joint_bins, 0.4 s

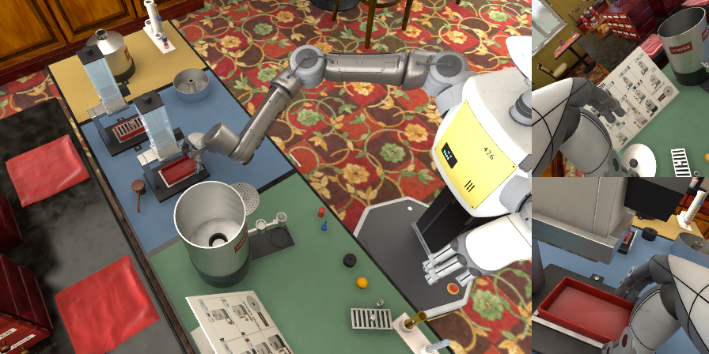R joints 74 46 -85 71 48 -76 132, 844 -347 40, 31 9 -95, 29 -96 0, 64, tips 12 10 134, 26 90 135, 7 90 135, -11 46 60. L joints 132 97 -83 119 -76 93 -125, 413 280 442, 0 0 -100, -100 -10 0, 77, tips 11 -5 134, 26 -97 136, 7 -98 135, -11 -43 71. Torso joints 594. Base. Camera 789 403 1076, -14 -51 -85, -96 27 0

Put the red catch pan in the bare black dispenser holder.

129 133 130 136 128 124 129 182 128 128 128 128 130 128 128 129 129 128 126 136 128 128 128 128 128 128 128 189 128 128 128 128 128 128 128 128 128 128 128 128 128 128 128 128
